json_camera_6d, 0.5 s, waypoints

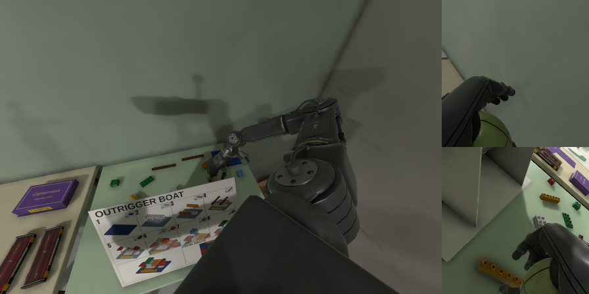R -17 152 717, 3 75 66, -91 29 -29, 24, tips 15 19 124, 16 74 125, 6 43 74, -10 40 66, -21 39 60. L -528 -16 200, 23 -39 89, 97 14 -19, 96, tips 15 12 123, 21 -106 124, 4 -106 125, -13 -107 122, -28 -104 102. Base. Head -50 46. Camera 689, 0 -69 -72
{"right": {"position": [-0.017, 0.152, 0.717], "rotation": [0.412, 0.597, -0.689, -0.911, 0.295, -0.289], "gripper": 0.024, "thumb": [0.015, 0.019, 0.124], "index": [0.016, 0.074, 0.125], "middle": [0.006, 0.043, 0.074], "ring": [-0.010, 0.040, 0.066], "little": [-0.021, 0.039, 0.060]}, "left": {"position": [-0.528, -0.016, 0.200], "rotation": [0.055, -0.909, -0.414, 0.972, 0.144, -0.187], "gripper": 0.096, "thumb": [0.015, 0.012, 0.123], "index": [0.021, -0.106, 0.124], "middle": [0.004, -0.106, 0.125], "ring": [-0.013, -0.107, 0.122], "little": [-0.028, -0.104, 0.102]}, "base": [0.000, 0.000, 0.000], "head": [-0.870, 0.801]}

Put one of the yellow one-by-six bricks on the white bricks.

{"right": {"position": [-0.025, 0.181, 0.749], "rotation": [0.442, 0.589, -0.677, -0.897, 0.318, -0.308], "gripper": 0.012, "thumb": [0.014, 0.028, 0.124], "index": [0.015, 0.067, 0.125], "middle": [0.006, 0.044, 0.075], "ring": [-0.010, 0.040, 0.066], "little": [-0.021, 0.039, 0.059]}, "left": {"position": [-0.528, -0.016, 0.200], "rotation": [0.055, -0.909, -0.412, 0.972, 0.144, -0.187], "gripper": 0.096, "thumb": [0.015, 0.012, 0.123], "index": [0.021, -0.106, 0.124], "middle": [0.004, -0.106, 0.125], "ring": [-0.013, -0.107, 0.122], "little": [-0.028, -0.104, 0.102]}, "base": [0.000, 0.000, 0.000], "head": [-0.869, 0.801]}
